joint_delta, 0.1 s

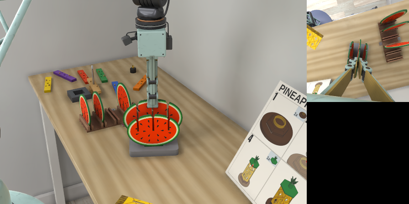R joints 48 45 106 0 29 -115, 538 -565 169, 0 0 -100, 92 -40 0, 4. Torso joints 244. Base. Camera -503 -76 737, 81 -38 -45, -44 -90 -2

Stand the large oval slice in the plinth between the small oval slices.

R500502504499489506496 B500500500
